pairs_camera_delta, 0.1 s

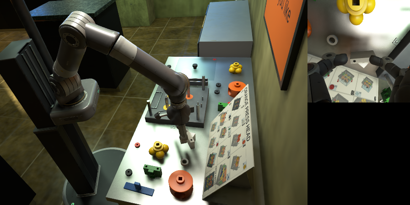R 121 139 1014, 13 75 65, -14 -63 76, 47, tips 0 -36 157, 30 125 157, 0 34 160, -30 125 157. Base. Camera 863, -14 -76 -63

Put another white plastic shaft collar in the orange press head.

position x=+6 y=+45 z=-22 rotation rx=-1.2 ry=-1.9 rz=-1.8 grip=-1 thumb thumb_x=+0 thumb_y=+0 thumb_z=+0 index index_x=+0 index_y=+0 index_z=+0 middle middle_x=+0 middle_y=+0 middle_z=+0 ring ring_x=+0 ring_y=+0 ring_z=+0
